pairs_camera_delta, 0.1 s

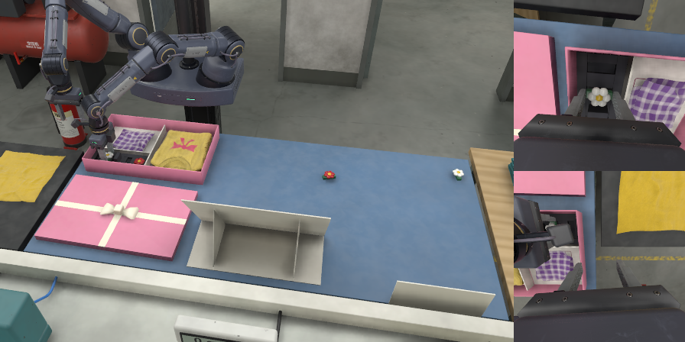R -692 -201 1726, 0 73 68, -100 -5 5, 63. L -569 -62 1753, 0 73 69, 16 -68 72, 49. Base. Camera 1213, 0 -73 -69

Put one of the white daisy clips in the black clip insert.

L: position x=+0 y=+2 z=+2 grip=-5
